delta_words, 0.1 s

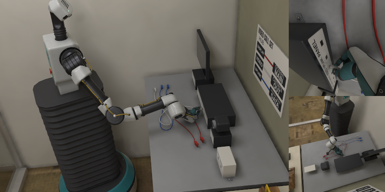R 195 1150 1472, 63 3 77, -1 100 -4, 0, tips 14 38 124, 16 56 126, 6 45 63, -10 43 55, -22 41 51. Base. Camera 1192, -6 57 82, 100 10 0

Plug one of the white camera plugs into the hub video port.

R right 9 up 5 away 3 tipright 1t504527487i506469485m500499501r500500500l500500500 B500500500
